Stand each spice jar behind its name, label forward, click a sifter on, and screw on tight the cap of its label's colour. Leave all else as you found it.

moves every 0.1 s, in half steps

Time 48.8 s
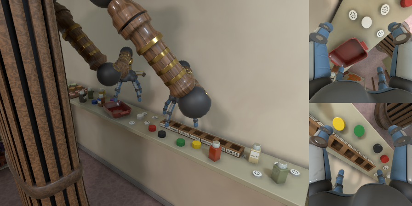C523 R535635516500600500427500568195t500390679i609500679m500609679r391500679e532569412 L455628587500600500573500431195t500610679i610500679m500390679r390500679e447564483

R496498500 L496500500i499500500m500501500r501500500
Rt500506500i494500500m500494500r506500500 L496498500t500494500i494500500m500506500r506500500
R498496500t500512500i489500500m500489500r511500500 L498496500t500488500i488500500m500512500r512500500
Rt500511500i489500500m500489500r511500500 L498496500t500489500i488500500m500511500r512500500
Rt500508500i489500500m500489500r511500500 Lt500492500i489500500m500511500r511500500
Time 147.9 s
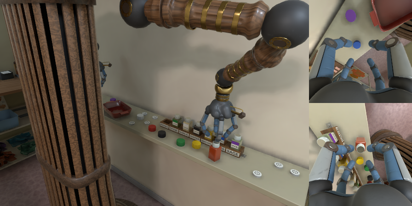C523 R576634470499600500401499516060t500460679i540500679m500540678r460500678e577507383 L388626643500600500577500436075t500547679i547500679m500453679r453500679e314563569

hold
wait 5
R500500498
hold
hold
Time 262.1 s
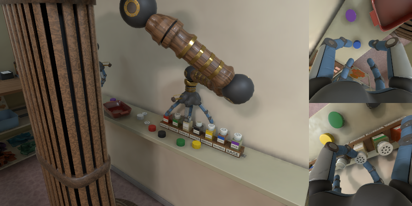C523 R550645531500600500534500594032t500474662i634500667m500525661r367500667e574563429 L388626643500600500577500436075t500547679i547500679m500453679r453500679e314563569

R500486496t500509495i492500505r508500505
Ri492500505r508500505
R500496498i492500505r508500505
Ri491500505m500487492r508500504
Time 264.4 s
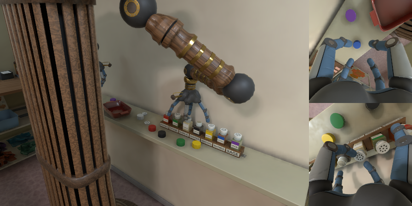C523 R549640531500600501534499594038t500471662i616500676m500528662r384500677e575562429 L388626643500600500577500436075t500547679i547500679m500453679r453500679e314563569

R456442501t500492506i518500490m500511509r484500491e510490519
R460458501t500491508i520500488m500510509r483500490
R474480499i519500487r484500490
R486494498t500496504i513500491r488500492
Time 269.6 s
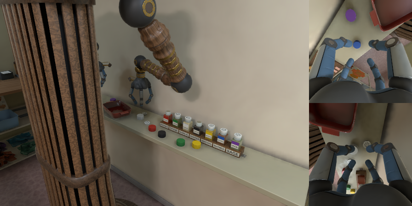C523 R478644592501600499600499508055t500463679i537500678m500537679r463500679e534580504 L388626643500600500577500436075t500547679i547500679m500453679r453500679e314563569

R528560532e491498509
R520540519e493498507
R507520505
R502506498
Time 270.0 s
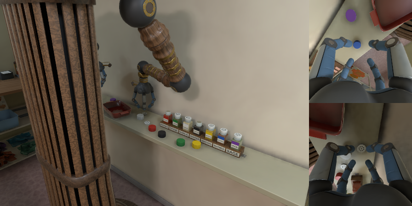C523 R481652596501600499600499508055t500463679i537500678m500537679r463500679e532579505 L388626643500600500577500436075t500547679i547500679m500453679r453500679e314563569

R500500498
hold
hold
hold
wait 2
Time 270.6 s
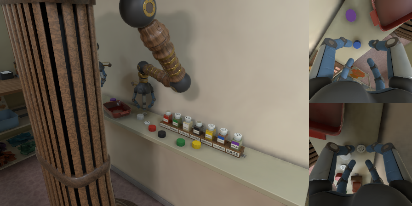C523 R481652596501600500600499508055t500463679i537500678m500537679r463500679e532580505 L388626643500600500577500436075t500547679i547500679m500453679r453500679e314563569

R500502496t500506500i495500500m500494500r505500500
R500504496t500511500i490500500m500489500r511500500
R500508498t500512500i489500500m500487500r512500500
R502512498t500513500i488500500m500487500r512500500
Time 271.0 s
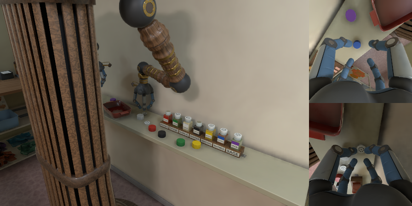C523 R482654596501600500600499508032t500474679i528500679m500526679r473500679e532580505 L388626643500600500577500436075t500547679i547500679m500453679r453500679e314563569

R502514498t500513500i488500500m500487500r513500500
R502516498t500506500i488500500m500493500r512500500
R500518500t500505499i494500499m500493499r507500499
R502520500t500501499i497500499m500498499r502500499
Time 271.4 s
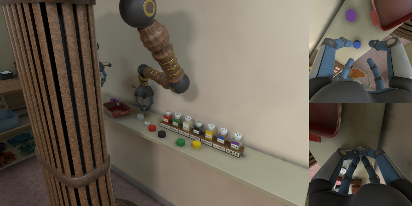C523 R482658597501600500600499507012t500484679i516500679m500516679r485500679e531581505 L388626643500600500577500436075t500547679i547500679m500453679r453500679e314563569

R502518498t500506498i494500497m500492496r507500496
R500518498t500502500i498500500m500498500r501500500
R500516498t500502499i495500498m500495498r505500498
R500512496t500508495i487500493m500486493r513500493
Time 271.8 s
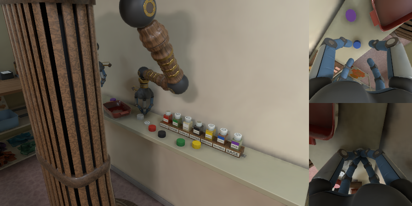C523 R482662597501600500600499508005t500487678i513500677m500512678r488500678e529582504 L388626643500600500577500436075t500547679i547500679m500453679r453500679e314563569

R500508496t500499501i500500501m500501501r499500501
R500506496
Re501494508
hold
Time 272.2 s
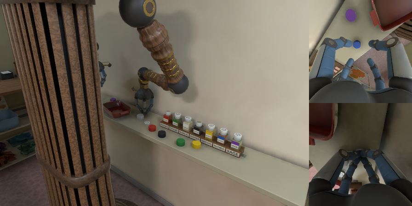C523 R482663597501600500600499508005t500488678i513500678m500512678r487500678e530581504 L388626643500600500577500436075t500547679i547500679m500453679r453500679e314562569

hold
R503506492t500498501m500502501
R508506487i501500501
R517506474t500498501r498500501
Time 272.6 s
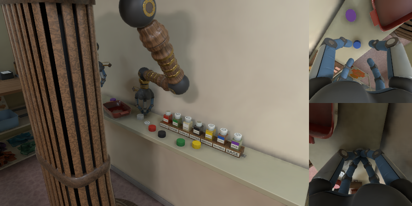C523 R483663596500600500600500508006t500487678i513500679m500513679r487500678e530582503 L388626643500600500577500436075t500547679i547500679m500453679r453500679e314563569

R527506461t500498501m500502501
R534506452
R537506448m499502501e524514455
R537506448m499500500e524512455
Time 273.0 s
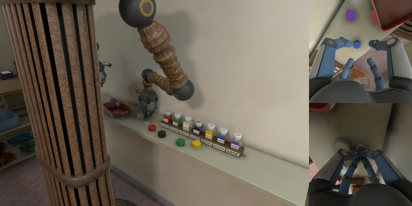C523 R490663586500600501600500508008t500487678i513500679m500514679r486500679e535586493 L388626643500600500577500436075t500547679i547500679m500453679r453500679e314563569

R538506450i502501501m500499500r501500500e520512454
R534506452e516510456
R530506455t500498502e513508461
R522504468t500499501
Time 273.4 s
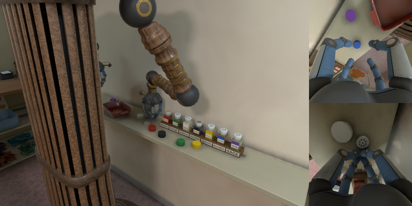C523 R497664577500600501600500508009t500485680i514500679m500514679r486500679e539589481 L388626643500600500577500436075t500547679i547500679m500453679r453500679e314563569

R512498483i500499500
R505498491t500501499
Rt500501499
hold
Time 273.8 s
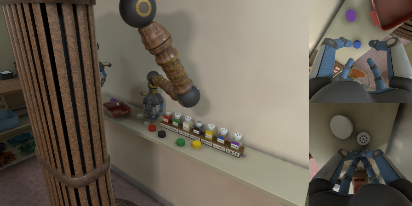C523 R498664576501600500600499508008t500486679i514500679m500514679r487500679e540589479 L388626643500600500577500436075t500547679i547500679m500453679r453500679e314563569

R500498498
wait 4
Rt500495500i505500500m500505500r494500500
R500496496t500489500i510500500m500511500r489500500
R500494496t500485500i515500500m500516500r484500500
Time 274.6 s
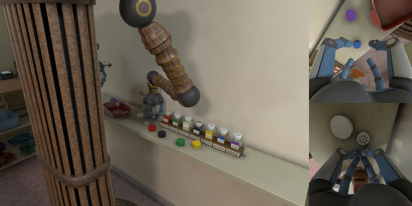C523 R498663576501600500600499508017t500481679i518500679m500518679r482500679e540589480 L388626643500600500577500436075t500547679i547500679m500453679r453500679e314563569

R500492498t500483500i517500500m500518500r482500500
R496490500500494500500t500483500i518500500m500519500r481500500
R490486499500486500500t500483500i519500500m500519500r481500500
R478470501500468500500t500488500
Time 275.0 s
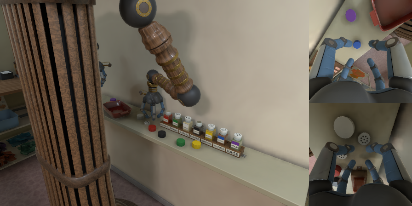C523 R497661576501600500599499513061t500459679i539500679m500540679r460500679e540588481 L388626643500600500577500436075t500547679i547500679m500453679r453500679e314563569

R465456506500448500500e523468541
R455458508500434500500e526458554
R450466510500428500500e521458559
R446480509500424502500e513460560
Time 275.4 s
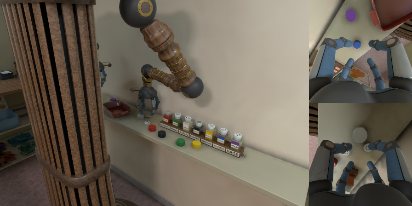C523 R488653578501600500582499557075t500453679i547500679m500547679r453500679e545580491 L388626643500600500577500436075t500547679i547500679m500453679r453500679e314563569

R449492508500424502500e505462557
R455498508500432502500e498466552
R461498505500442502500e495472544
R473498503500462502500e496482530
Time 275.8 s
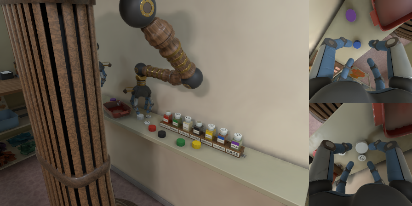C523 R477652580500600500542500591075t500453679i547500679m500547679r453500679e546573502 L388626643500600500577500436075t500547679i547500679m500453679r453500679e314563569

R488498501500482500500
R496498498502494500500
hold
R500500498
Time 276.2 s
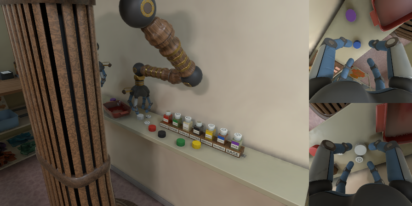C523 R476652581500600501534499594075t500453679i547500679m500547679r453500679e546572504 L388626643500600500577500436075t500547679i547500679m500453679r453500679e314563569

hold
hold
hold
R500498496
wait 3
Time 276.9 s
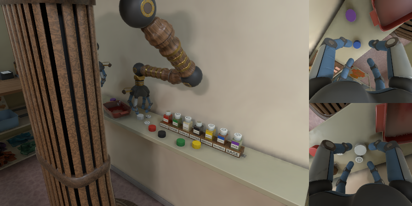C523 R475652581500600501534499594075t500453679i547500679m500547679r453500679e546572504 L388626643500600500577500436075t500547679i547500679m500453679r453500679e314563569

R500504498t500505500i495500500m500495500r504500500
R500512498
R500522496t500505500i495500500m500495500r504500500
R500528496t500505500i495500500m500495500r504500500
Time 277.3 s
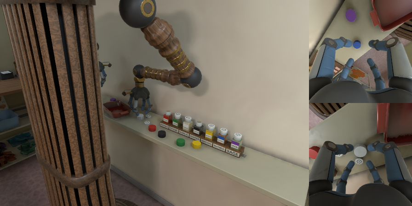C523 R476656581500600501534499594064t500458679i542500679m500542679r457500679e545573503 L388626643500600500577500436075t500547679i547500679m500453679r453500679e314563569

R500530496t500505500i495500500m500495500r504500500
R500530496t500505500i495500500m500495500r504500500
R500524496t500505500i495500500m500495500r504500500
R500514498t500505500i495500500m500495500r504500500
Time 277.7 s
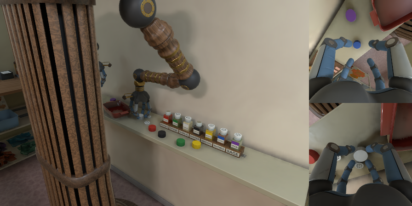C523 R476662581500600500534499594051t500465679i536500679m500536679r462500679e543575502 L388626643500600500577500436075t500547679i547500679m500453679r453500679e314563569

R500506498t500505500i495500500m500495500r505500500
Rt500505500i495500500m500495500r505500500
Rt500505500i495500500m500495500r505500500
Rt500499500i498500500m500499500r505500500
